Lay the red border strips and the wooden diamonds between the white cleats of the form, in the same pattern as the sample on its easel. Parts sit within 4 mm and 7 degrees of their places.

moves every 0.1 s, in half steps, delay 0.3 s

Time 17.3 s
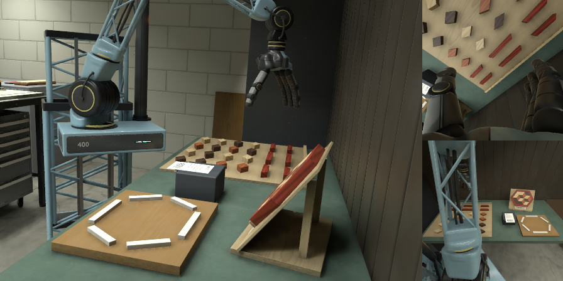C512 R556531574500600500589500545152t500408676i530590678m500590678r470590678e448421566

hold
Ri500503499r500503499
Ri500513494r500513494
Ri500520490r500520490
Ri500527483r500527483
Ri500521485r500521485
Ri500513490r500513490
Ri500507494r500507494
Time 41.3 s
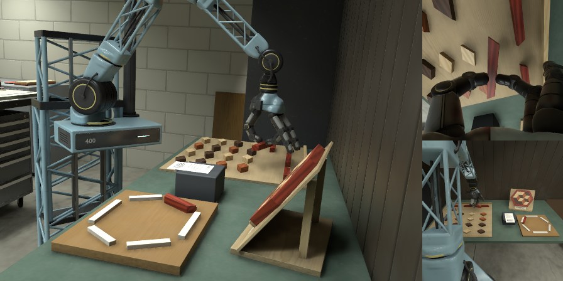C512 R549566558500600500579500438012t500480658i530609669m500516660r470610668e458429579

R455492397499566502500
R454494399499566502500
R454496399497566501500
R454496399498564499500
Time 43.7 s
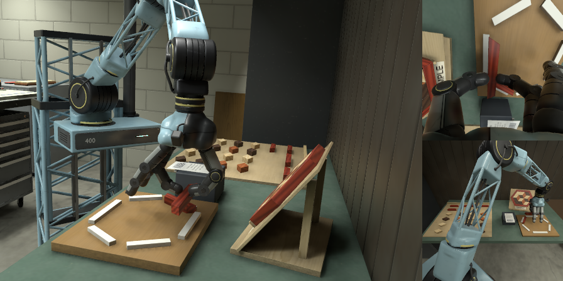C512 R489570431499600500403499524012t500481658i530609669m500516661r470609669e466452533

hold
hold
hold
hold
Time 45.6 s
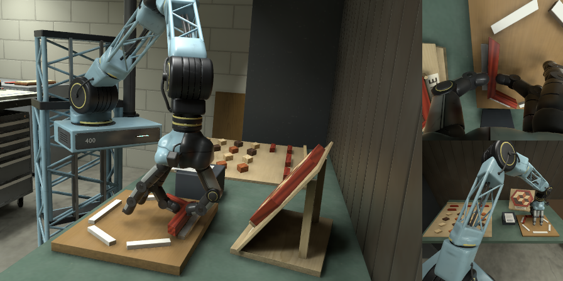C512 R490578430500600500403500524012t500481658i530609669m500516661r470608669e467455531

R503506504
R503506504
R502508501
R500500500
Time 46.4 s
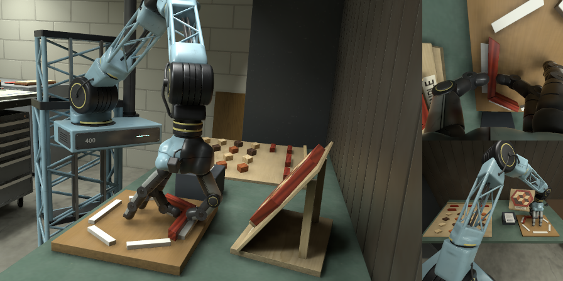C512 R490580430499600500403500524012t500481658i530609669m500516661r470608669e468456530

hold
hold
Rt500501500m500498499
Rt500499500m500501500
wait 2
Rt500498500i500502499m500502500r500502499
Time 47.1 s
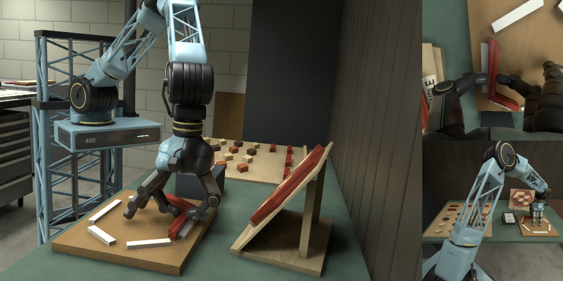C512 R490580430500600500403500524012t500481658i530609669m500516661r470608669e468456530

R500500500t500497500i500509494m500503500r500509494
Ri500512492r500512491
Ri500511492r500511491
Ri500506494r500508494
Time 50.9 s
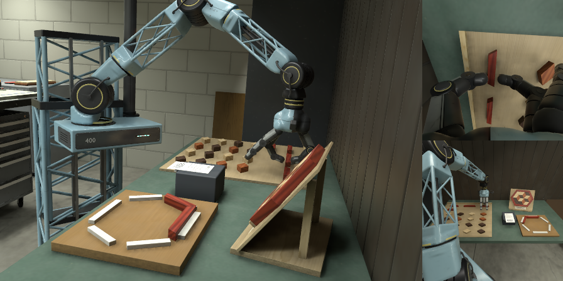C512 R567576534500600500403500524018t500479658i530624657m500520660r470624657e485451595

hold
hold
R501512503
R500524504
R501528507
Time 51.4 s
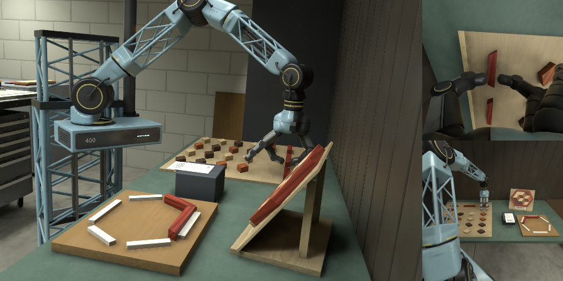C512 R567576534500600500403500524018t500479658i530624657m500520660r470624657e485451594

R499522506
R500518504
R500514500
R501508498498500499500
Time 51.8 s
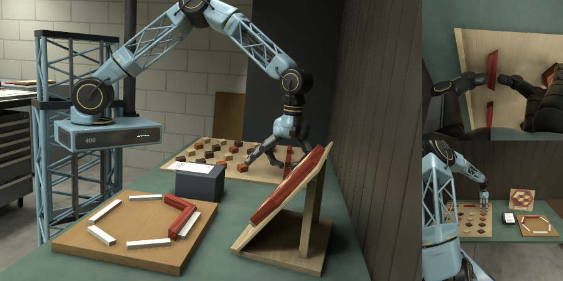C512 R567581536500600500403500524018t500479658i530624657m500520660r470624657e487452595

hold
hold
Rt500502500m500498500
Rt500505500m500495500
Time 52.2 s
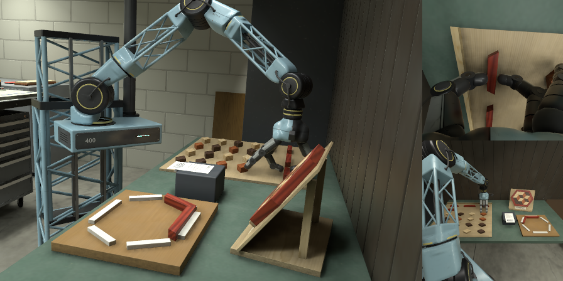C512 R567583536500600500403500524018t500479658i530624657m500520660r470624657e487453595

hold
Rt500504500m500495500
Rt500500499i500499501m500498499r500499501
Rt500501498i500494505m500497497r500494505
Rt500502498i500493506m500495497r500493506
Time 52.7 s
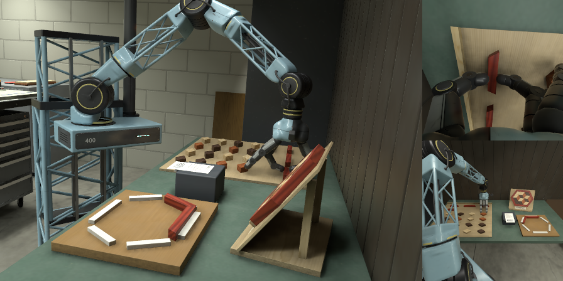C512 R567583536500600500403500524013t500481658i530624657m500517661r470624657e487453595

Ri500492506m500496499r500492506
Ri500492506r500493505
Ri500492505r500494504
Ri500494504r500494504
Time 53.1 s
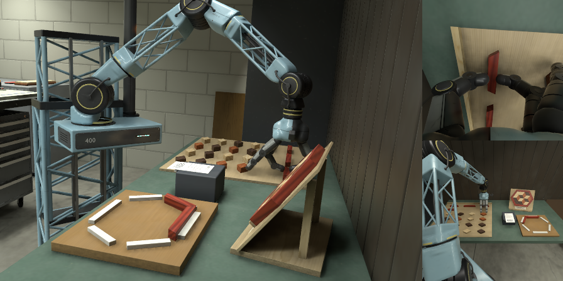C512 R567583536500600500403500524012t500481658i530619662m500516660r470619662e487453595

R500498500
R500482500
R496462498
R480438486500504500500i500499501r500498501
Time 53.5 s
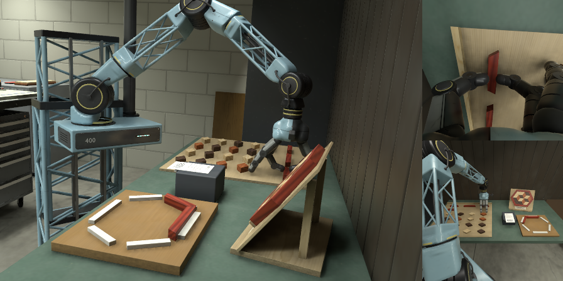C512 R567583536500600500403500524012t500481658i530610668m500516660r470611668e487453595

R462426469500510500500
R438430449500516500500
R419444433502524501500
R407460426501530503500
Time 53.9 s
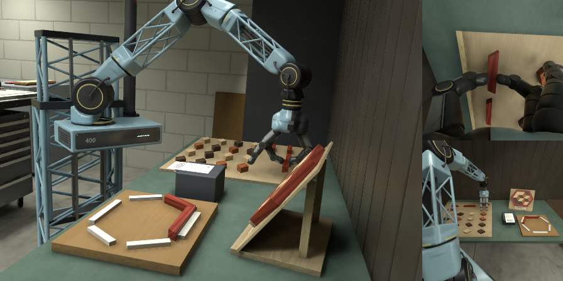C512 R563572533500600499404501527012t500481658i530609669m500516660r470608669e481447595

R402472421501532503500
R401482423499532502500
R400486420499532502500
R400490420499532502500
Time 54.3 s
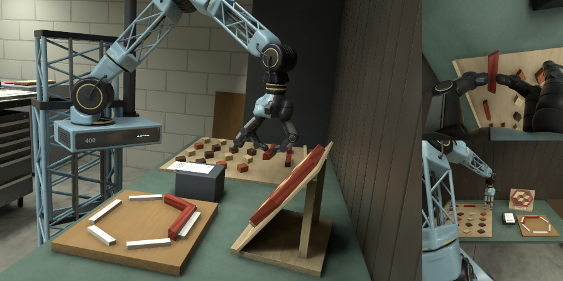C512 R547563520500600500410500543012t500481658i530608669m500516660r470607669e474440592

R400494420499532502500
R400498420500532500500
R400500420500532500500
R400502420501532503500
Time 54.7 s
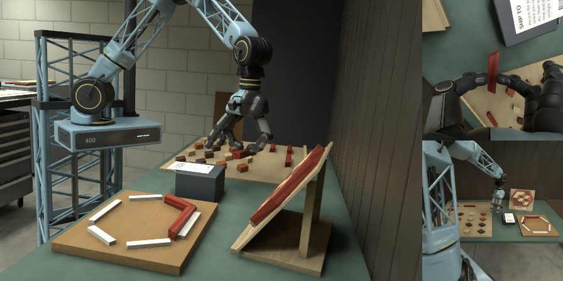C512 R523560502500600500424500565012t500481658i530608669m500516660r470607669e465433585

R402502421501532503500
R402504421499532502500
R400506420499532502500
R400512420500532500500
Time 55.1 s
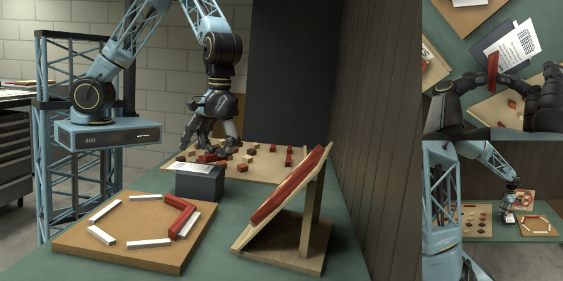C512 R502560486500600501441499581012t500481658i530608669m500516660r470607669e462432577

R402516421500530500500
R408522428499526502500
R420528436497520501500
R437536451497512501500
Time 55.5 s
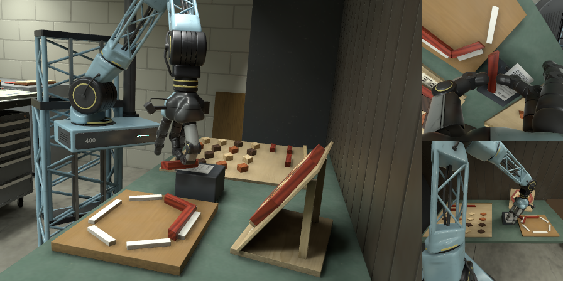C512 R483562472500600501459499591012t500481658i530608669m500516660r470607669e461433570

R455540464
R477536483500502500500
R494528495
R500514500
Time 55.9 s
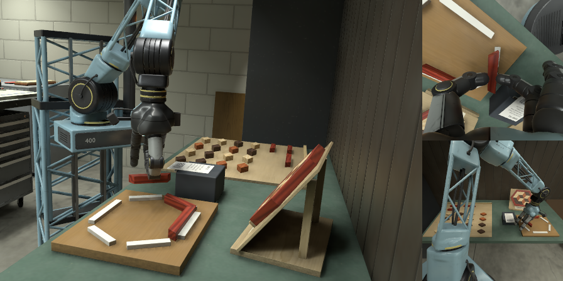C512 R466570459500600500471500596012t500481658i530608669m500516660r470607669e463438556

hold
hold
hold
hold
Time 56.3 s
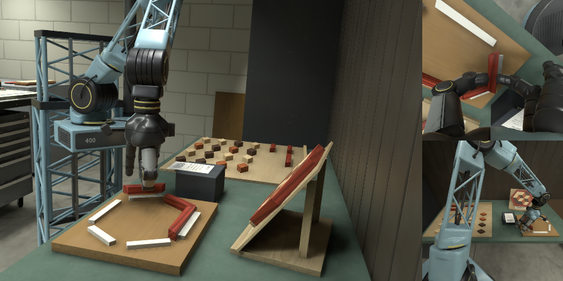C512 R466574458500600500472500596012t500481658i530608669m500516660r470607669e464439554

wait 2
R500500500
R501502498
R504504497
R504506497500502500500t500502499m500496497
R504506497
R501508498
R500510500
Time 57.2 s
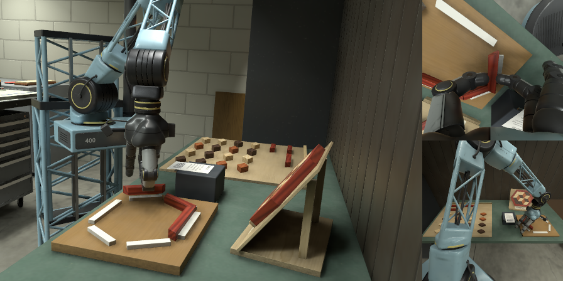C512 R466574458500600500472500596012t500481658i530608669m500516660r470607669e465440553

R500510500
R500510500
R500510500
R500508500
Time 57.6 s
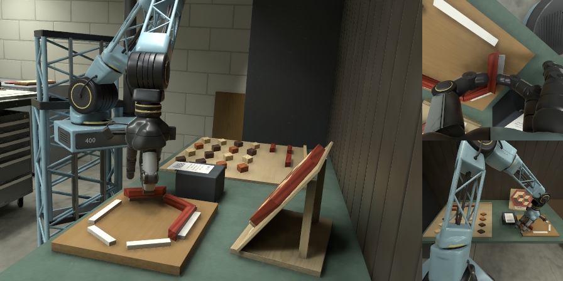C512 R466576457500600500472500596012t500481658i530608669m500516660r470607669e465441553

R501506503
R501506503
R503506504
R502506501
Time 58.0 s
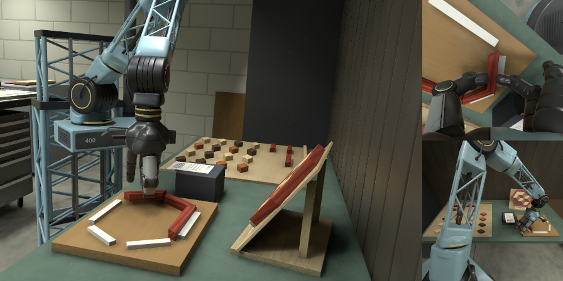C512 R466578457500600500472500596012t500481658i530608669m500516660r470607669e466441552

R502508501
R500506500
hold
R500500500
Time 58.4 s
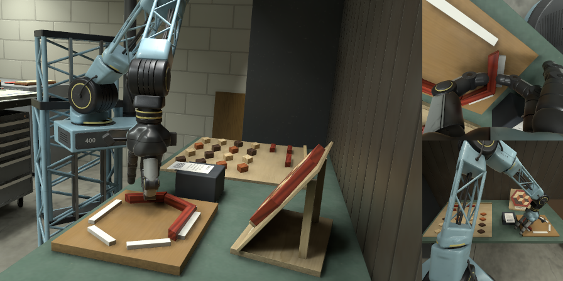C512 R467579458500600500472500596012t500481658i530608669m500516660r470607669e466442552

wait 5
Rm500497499
Rt500501500m500499500
Rt500499500m500501500
hold
Rt500498500m500502500
Rt500498500m500502500
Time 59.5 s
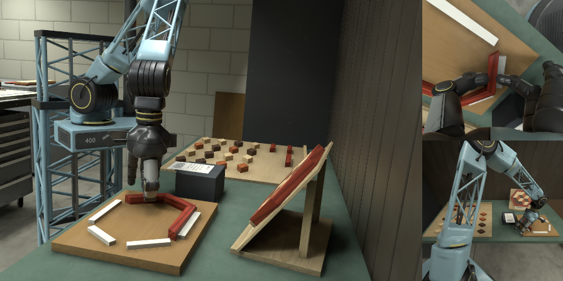C512 R467580458500600500472500596013t500480658i530608669m500517660r470607669e467442552

Rt500498500i500505497m500502500r500505497
Rt500498500i500510493m500502500r500511493
Ri500512491r500512491
Ri500510492r500510492
Ri500507494r500507494
hold
Rr500503498
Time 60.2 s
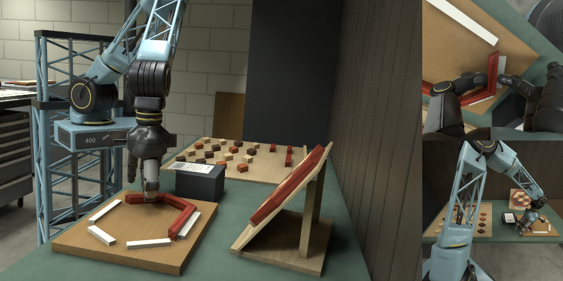C512 R467580458500600500472500596018t500478658i530619662m500520660r470618662e467442552

R499494502i500501499
R499478506
R501464522500496500500t500498500m500503500
R507454556500486500500t500494500m500506500
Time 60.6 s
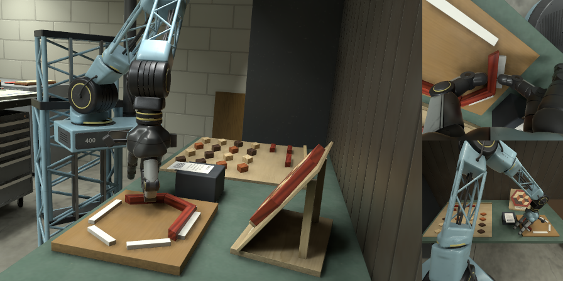C512 R467580458500600500472500596019t500478658i530624658m500520660r470624657e467442552

R512456592500476500500t500493500m500507500
R514464617499462502500t500495500
R514476626499452502500
R516486631502446501500
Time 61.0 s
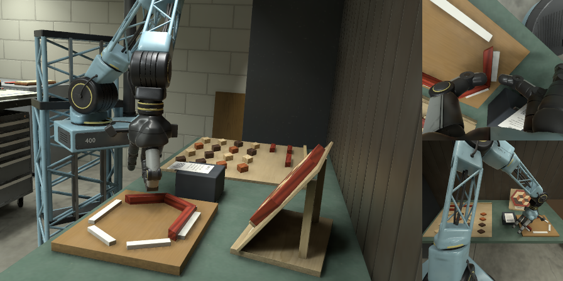C512 R468574463500600500468500595023t500476658i530624657m500522660r470625657e463437558

R516490631502444501500
R516492631502444501500
R517494634502446501500
R517496634502446501500
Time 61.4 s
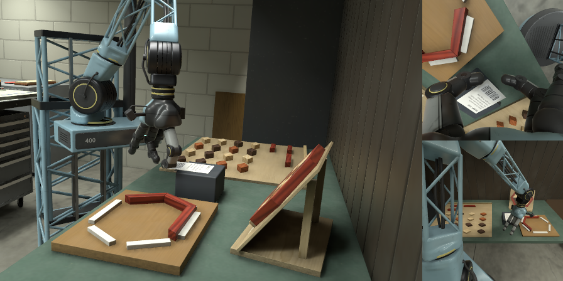C512 R471568489500600499440501580033t500471658i530624657m500527660r470625657e448424576

R516498631502446501500
R516500631502446501500
R516502631502446501500
R516504631502446501500
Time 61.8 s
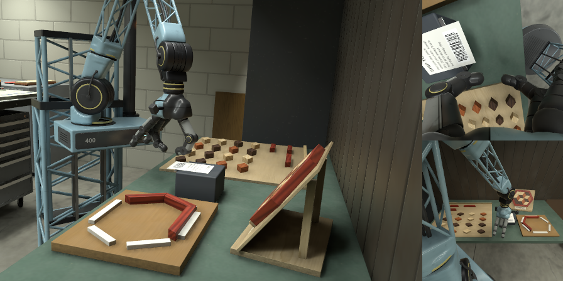C512 R476567520500600499411501545033t500471658i530624657m500527660r470625657e425415588

R516504631502446501500
R516506631502446501500
R515508628502448501500
R513514623504456500500
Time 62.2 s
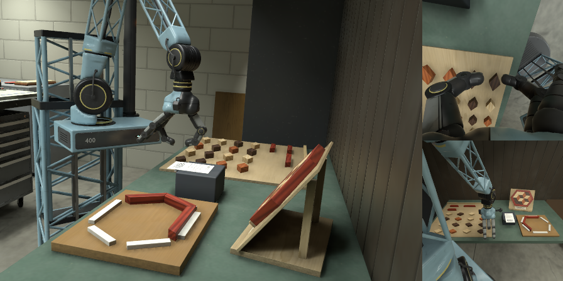C512 R479567545500600499401500511033t500471658i530624657m500527660r470625657e415412590

R514518612504466500500
R511522591503480499500
R509526566503490499500
R504528535
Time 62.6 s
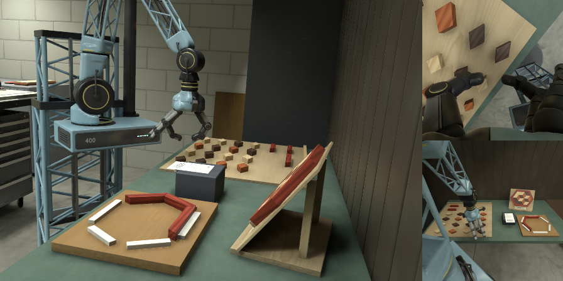C512 R483569572499600499403499474033t500471658i530624657m500527660r470625657e411412592

R503524512
R500514500
R501504498
R501500498500500500500
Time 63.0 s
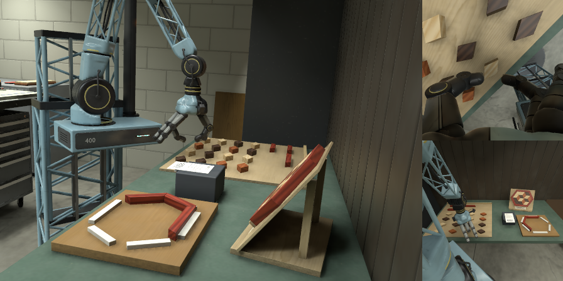C512 R485574586500600499407499464033t500471658i530624657m500527660r470625657e416413597

R500500500
hold
hold
hold
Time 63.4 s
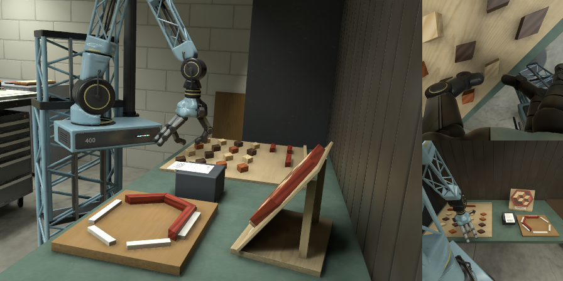C512 R485576586500600500407500464033t500471658i530624657m500527660r470625657e418413598

R502512501
R501522503503498499500
R500526504
R500522504
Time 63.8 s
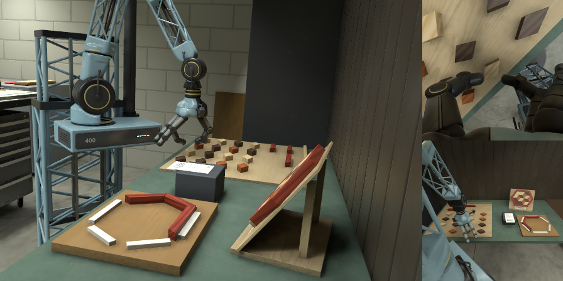C512 R485576587500600500407500464033t500471658i530624657m500527660r470625657e418413598

R499518502
R500514500
hold
hold
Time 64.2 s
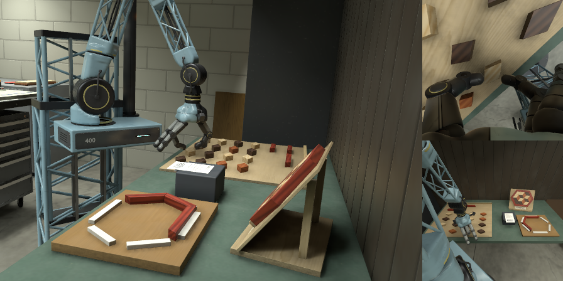C512 R486582587500600500407500463033t500471658i530624657m500527660r470625657e424415600

hold
Rt500505500m500497500
Rt500507500m500495500
Rt500506500
Rt500499500m500500501
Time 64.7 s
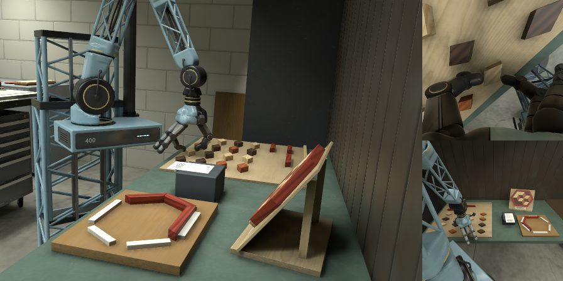C512 R486583587500600501407500464033t500471658i530624657m500527660r470625657e426415601

Rt500500499i500498502m500497499r500498501
Ri500494505r500495504
R500502500t500501499i500493506m500496499r500494505
Ri500492506r500492506
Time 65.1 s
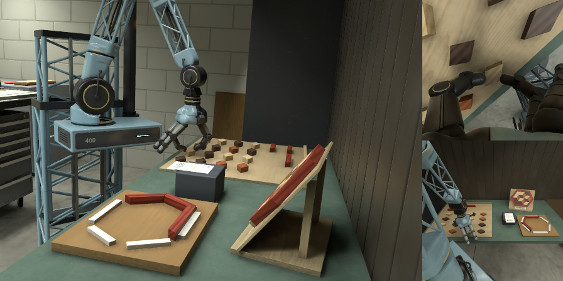C512 R486583587500600501407500464027t500475658i530624657m500525660r470625657e426415601

Rt500502499i500492506r500492506
Ri500492506r500492506
Ri500494504r500494504
R500492500r500495503
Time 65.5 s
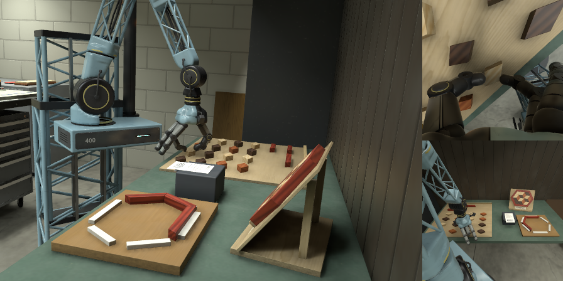C512 R486583587500600501407500464026t500474658i530615665m500524660r470615665e426415601

R500474500
R500452485500498500500
R500434458
R503434428500496500500
